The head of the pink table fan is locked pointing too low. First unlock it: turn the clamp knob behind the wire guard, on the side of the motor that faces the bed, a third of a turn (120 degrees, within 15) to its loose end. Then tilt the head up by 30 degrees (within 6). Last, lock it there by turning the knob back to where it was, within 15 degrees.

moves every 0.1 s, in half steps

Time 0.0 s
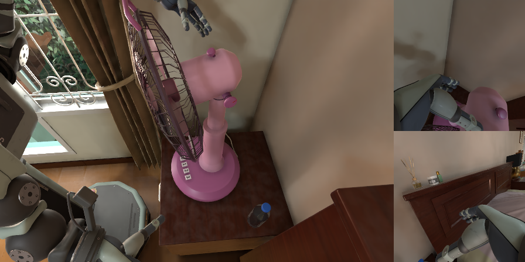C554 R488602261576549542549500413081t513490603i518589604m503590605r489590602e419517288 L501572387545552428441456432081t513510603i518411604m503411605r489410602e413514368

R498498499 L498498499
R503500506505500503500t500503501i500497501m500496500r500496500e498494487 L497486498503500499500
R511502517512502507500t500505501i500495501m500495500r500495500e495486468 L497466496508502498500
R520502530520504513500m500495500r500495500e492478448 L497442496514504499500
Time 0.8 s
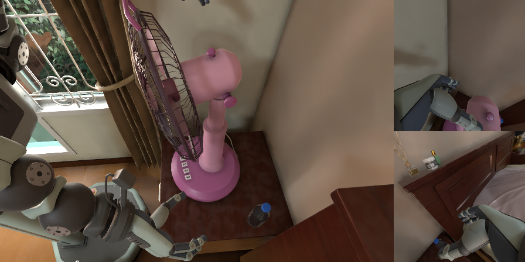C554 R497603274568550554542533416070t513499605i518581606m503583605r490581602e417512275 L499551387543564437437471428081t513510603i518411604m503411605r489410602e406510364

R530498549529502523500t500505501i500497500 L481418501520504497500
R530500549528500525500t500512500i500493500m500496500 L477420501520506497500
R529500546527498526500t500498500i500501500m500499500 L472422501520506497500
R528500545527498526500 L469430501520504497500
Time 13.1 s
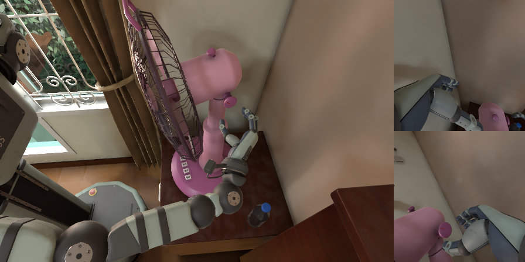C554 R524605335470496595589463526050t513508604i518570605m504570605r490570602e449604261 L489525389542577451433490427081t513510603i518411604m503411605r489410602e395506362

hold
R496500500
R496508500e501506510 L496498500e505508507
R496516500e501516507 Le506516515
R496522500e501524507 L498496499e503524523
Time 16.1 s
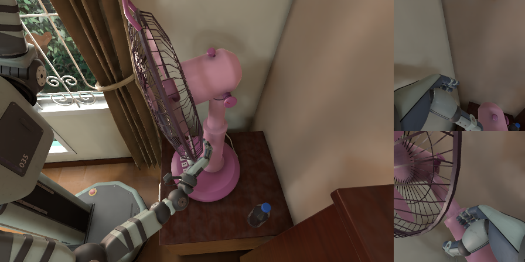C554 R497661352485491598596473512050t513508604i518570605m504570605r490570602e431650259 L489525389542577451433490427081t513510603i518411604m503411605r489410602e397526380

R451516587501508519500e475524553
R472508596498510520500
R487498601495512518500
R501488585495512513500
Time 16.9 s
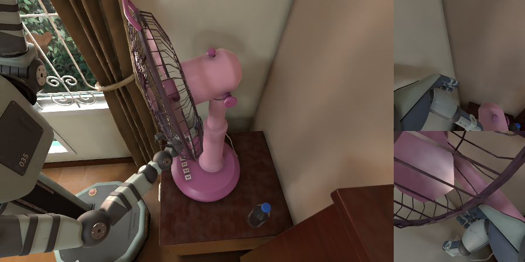C554 R492658381498493600600492501050t513508604i518570605m504570605r490570602e429651278 L489525389542576451433490427081t513510603i518411604m503411605r489410602e397526379

R496472495
R493480496
R490484497500500500500
R482482495499500502500e496508486
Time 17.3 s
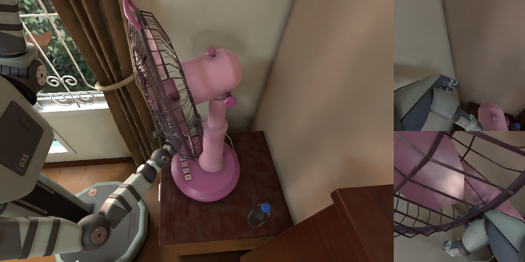C554 R491654381498492600600492501050t513508604i518570605m504570605r490570602e430651276 L489525389542577451433490427081t513510603i518411604m503411605r489410602e397526379

R475478491498500503500
R469472490498500503500
R463466488498502503500
R461462488496502503500
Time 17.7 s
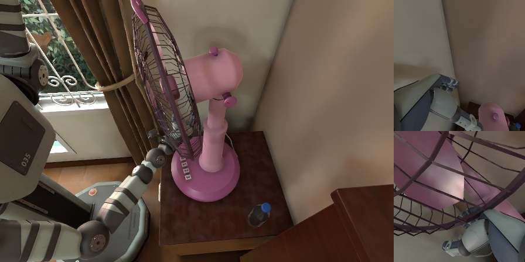C554 R487652379498492600600497502050t513508604i518570605m504570605r490570602e428653271 L490525390542577451433490427081t513510603i518411604m503411605r489410602e396526379

R463462488495502502500
R467466489494502503500
R472468489494502503500
R474470490493500505500
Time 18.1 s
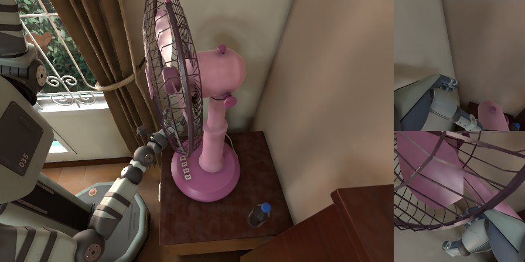C554 R479645377499492600600500501050t513508604i518570605m504570605r490570602e427654266 L489525389542576451433490427081t513510603i518411604m503411605r489410602e396526379

R475470491494500506500e499500486
R471462491495500504500
R469458490494500503500
R474462490494500503500
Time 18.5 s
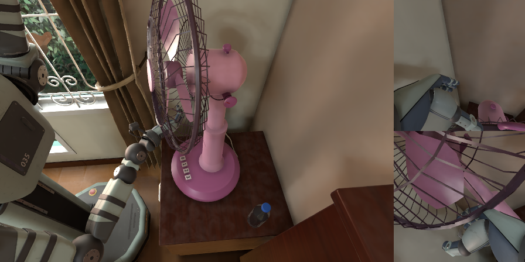C554 R474640376499493600600504501050t513508604i518570605m504570605r490570602e426655263 L490525389542576451433490427081t513510603i518411604m503411605r489410602e396526379

R482472492
R489480496492500502500
R493488496
hold
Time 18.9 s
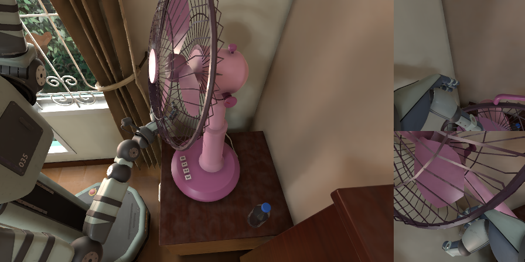C554 R471635375500495600600506500050t513508604i518570605m504570605r490570602e427654263 L489525389542576451433490427081t513510603i518411604m503411605r489410602e397526379

R497500498
hold
hold
R497516496t500499500i500502500m499501500r500502500
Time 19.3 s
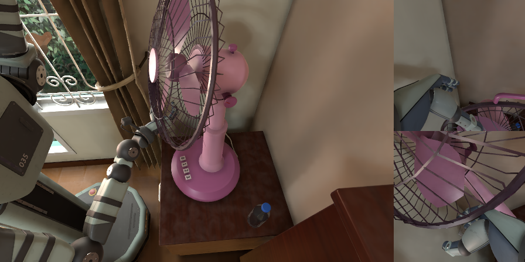C554 R471636375499496600600506501050t513508604i518570605m504570605r490570602e427654262 L489525389542576451433490427081t513510603i518411604m503411605r489410602e397526379

R500532496501498498500t500495500i500505500m499505500r500505500
R516532484507496492500t500492500i500508500m500508500r500509500e491508488
R534522468514492483500t500491500i500509500m500509500r500509500
R546508455515490477500
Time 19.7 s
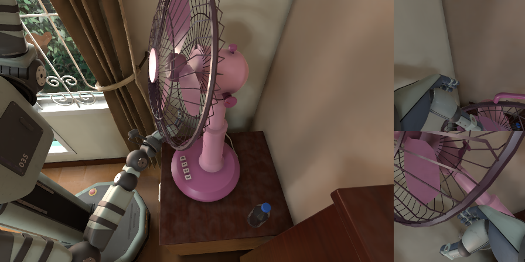C554 R476641371495490599600497505066t513500604i518579605m503578605r489579603e426655260 L489525389542577451433490427081t513510603i518411604m503411605r489410602e397526379

R553496445516490472500
R561484440512488470500
R565472438509488468500
R565462438509488468500
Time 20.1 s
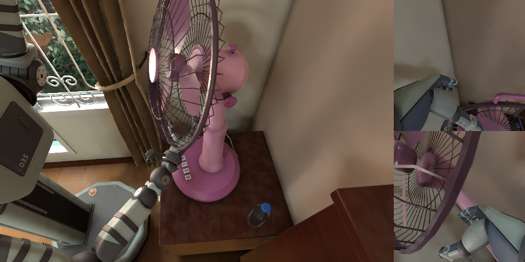C554 R490637358483484597596474512070t513498604i518581605m503580605r489581602e431649254 L489525389542577451433490427081t513510603i518411604m503411605r489410602e397526380

R565454438506488469500
R563444444505488471500
R565438449503488474500
R564434460499490477500
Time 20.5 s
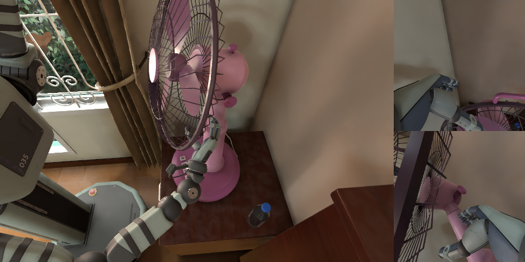C554 R504626346471486595587455520070t513498604i518581605m503580605r489581602e440639253 L489525389542577451433490427081t513510603i518411604m503411605r489410602e397526379

R564430467497490477500
R563428473496492479500
R562428475492494482500
R553432479488496484500
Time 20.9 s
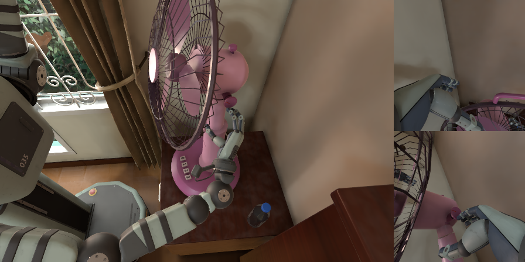C554 R518611340464495593578444527068t513498604i517577605m503580605r489581602e449624260 L489525389542577451433490427081t513510603i518411604m503411605r489410602e397526379

R543436480490500485500
R529456482490502490500
R518470485490502492500
R506484490
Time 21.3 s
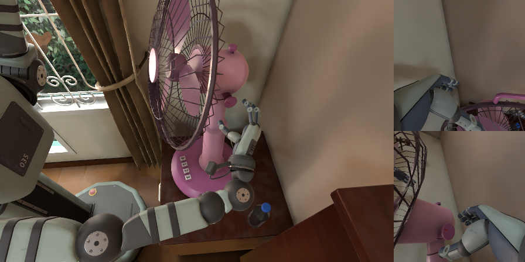C554 R525603337465504593574440531070t513498604i518581605m503580605r489581602e453612266 L489525389542577451433490427081t513510603i518411604m503411605r489410602e396526379

R497492496
hold
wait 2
R494500499498500499500
R494500506499500497500t500505500i500495500m500496500r500497500
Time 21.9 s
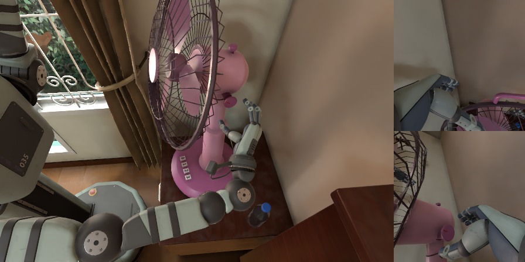C554 R525603337465505593574440531070t513498604i518581605m503580605r489581602e453611267 L489525389542577451433490427081t513510603i518411604m503411605r489410602e396526379

R493500521501500494500t500509500i500492500m500493500r500494500
R490500534500502491500t500512500i500489500m500490500r500491500
R489500535499502493500t500512500i500489500m500489500r500489500
R489500528499502493500t500512500i500488500m500489500r500489500
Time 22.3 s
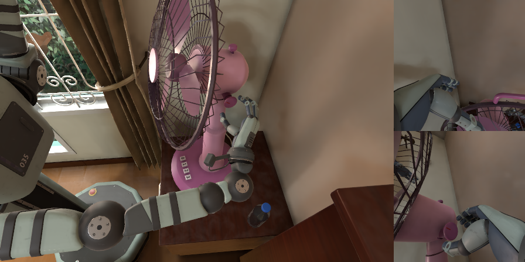C554 R524603343466507594571437530049t513509604i518570605m503571605r490572602e453610274 L489525389542577451433490427081t513510603i518411604m503411605r489410602e396526379

R488498521502500492500t500512500i500488500m500488500r500489500
R490498510501500494500t500510500i500488500m500488500r500489500
Rt500509500i500501500m500490500r500489500
Rt500504499i500496499m500500499r500496500
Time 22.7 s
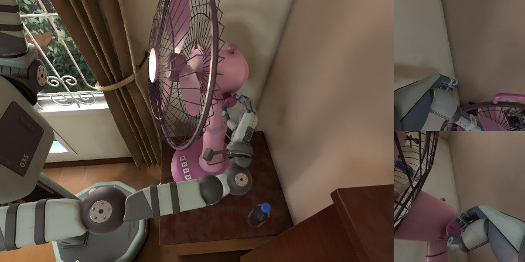C554 R524603346467508594569434530031t513518605i518562606m503560606r489559603e452609279 L489525389542577451433490427081t513510603i518411604m503411605r489410602e397526379

Rt501516495i499489497m500497497
Rt502526490i499482495m501493496
Rt502526491i499482495m501491497
Rt502527491i500480495m501489497r500498500
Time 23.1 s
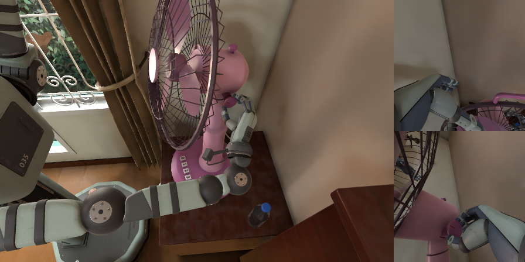C554 R524604346466508594568434530029t513521604i517562605m503562605r489558603e452609279 L489525389542577451433490427081t513510603i518411604m503411605r489410602e396526379

Rt502526491
hold
hold
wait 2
R493496501501500507500
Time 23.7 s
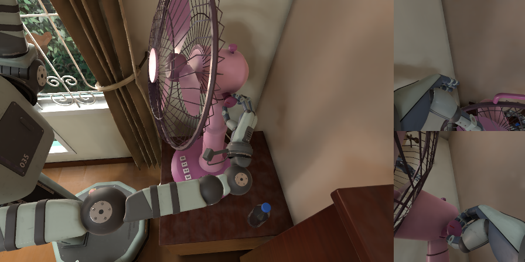C554 R524604346466508594569434531029t513520604i519562605m504561605r490556603e452609279 L489525389542577451433490427081t513510603i518411604m503411605r489410602e396526379

R493496501498500515500
R494498499497500526500
R496498500497498535500
R496498500497498537500
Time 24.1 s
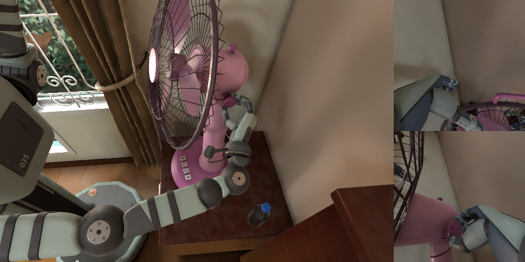C554 R523603346463504593579448533028t509521604i520561605m504561605r490556603e453611270 L489525389542577451433490427081t513510603i518411604m503411605r489410602e396526379

R497500501497498537500t508526490
R497500501496498539500
R498500499496500539500t512526491i497481494
R498500499496500539500
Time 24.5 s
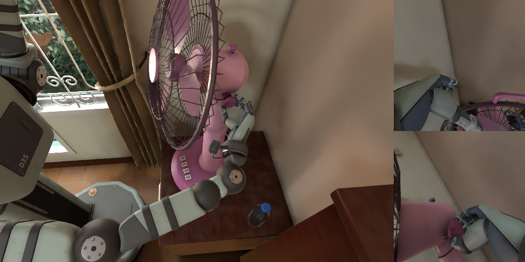C554 R523603346461496592589473536027t506522603i520561605m504561606r489556603e453611263 L489525389542577451433490427081t513510603i518411604m503411605r489410602e397526379

R498500499496500539500t514525491
R498500499496502539500
R498500499498502540500t515525491
R497500498499502538500
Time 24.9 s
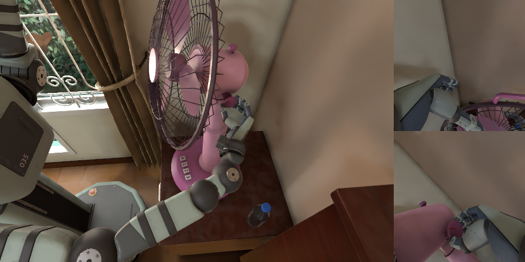C554 R523603346463487592593500537027t509522603i520562606m504560605r489556603e453610259 L489525389542577451433490427081t513510603i518411604m503411605r489410602e397526379

R497500498496504539500
R497498498496504539500
R497498498496504539500i497479494m500491497
R497498498496504539500
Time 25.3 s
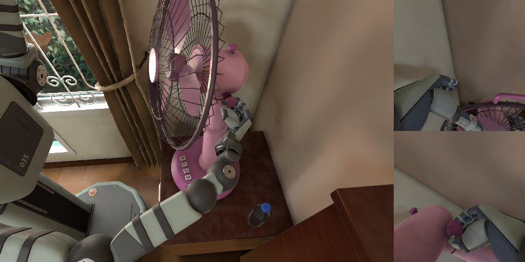C554 R523603346469479593589527536027t513521603i519562606m504559605r489556603e453609256 L489525389542577451433490427081t513510603i518411604m503411605r489410602e396526379

R497498498496504539500
R497498498495504538500
R497498498495506538500
R495498497495506538500
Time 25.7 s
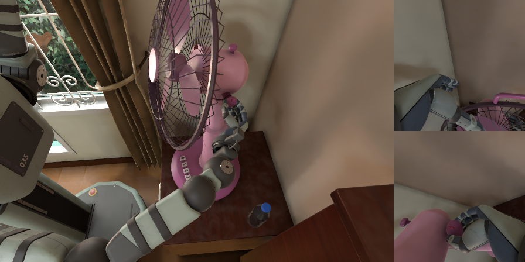C554 R523603346478474594579552533027t514521604i518562606m503558605r489556603e453607255 L489525389542577451433490427081t513510603i518411604m503411605r489410602e396526379

R495498497493504537500
R496498500493504537500
R494498499493506537500
R494498499491506536500
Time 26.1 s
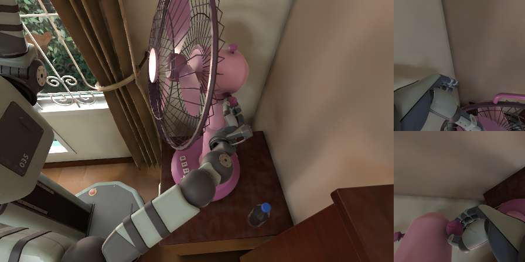C554 R523603346489473596562573528027t515521603i518563606m503558605r489556603e453604255 L489525389542577451433490427081t513510603i518411604m503411605r489410602e396526379

R497498498490504538500
R497498498490504538500i498478493m500495498
R495498497490504538500
R495498497488502537500
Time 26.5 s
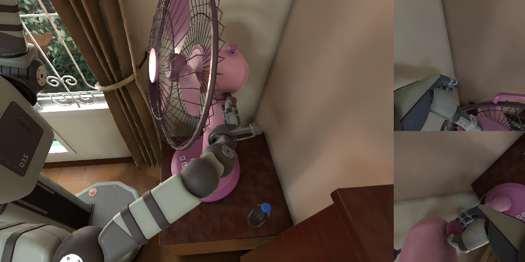C554 R523603346498477597540589522026t516521604i517563606m503557605r489556603e454597258 L489525389542577451433490427081t513510603i518411604m503411605r489410602e396526379

R495498497488502537500t504525491m501495498
R494500499488502537500
R494500499488502537500
R494500499490502531500
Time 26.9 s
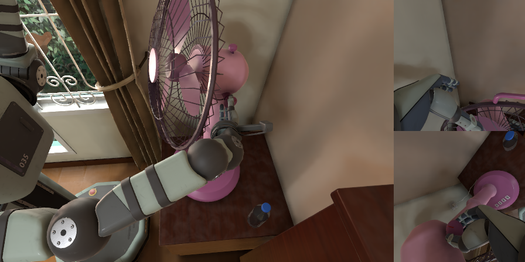C554 R523603346504484599515598515026t516521604i517562606m503557604r489556603e454586269 L489525389542577451433490427081t513510603i518411604m503411605r489410602e397526379

R495498497492502523500
R495498497495500513500t503526491
hold
R493500496497500501500
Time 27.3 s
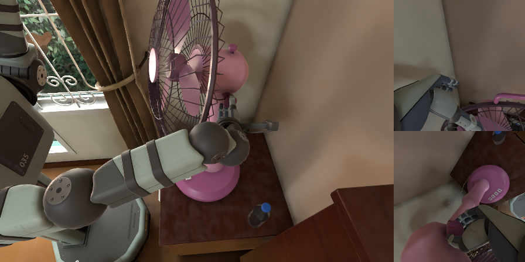C554 R523603346506487599504599512027t514521604i517562606m503558604r489556603e452582276 L489525389542576451433490427081t513510603i518411604m503411605r489410602e397526379

hold
hold
Rt503519494i500483496m500496499
Rt501507499i500494499m500499500
R494500494t500499500i500501500m500501500
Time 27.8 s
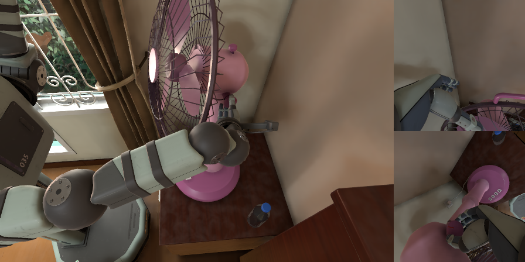C554 R523603346506488599504599512028t514520604i518563606m503558605r489556603e452582276 L489525389542576451433490427081t513510603i518411604m503411605r489410602e396526379

R494500494r500501500
R494500494i499501500m500501500r500502500
R496498491t501500500
R499498481t500498500i499502500m500503500r500504500
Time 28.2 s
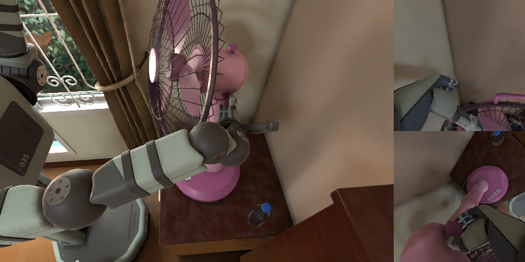C554 R523603345506488599504599511032t514518604i517565606m503561606r489558603e452581276 L489525389542576451433490427081t513510603i518411604m503411605r489410602e396526379

R503498465t500492500i500506499m501507499r500508500
R507496442t499490500i500509499m501510498r500513500
R503494429t499488500i501510499m501512499r500514500
R493492425t499489500i501510500m500512500r500512500
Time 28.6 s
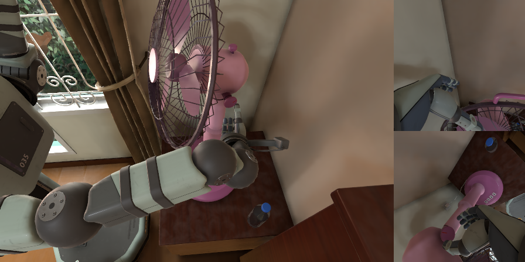C554 R525603333507489599504599511054t513508604i517575605m504572604r489571603e453581270 L489525389542577451433490427081t513510603i518411604m503411605r489410602e397526379

R486490430t499488500i501510500m500511501r500512499e499496452
R482492446m500507501
R483494465i500502500
R486496483i500499500r500502500
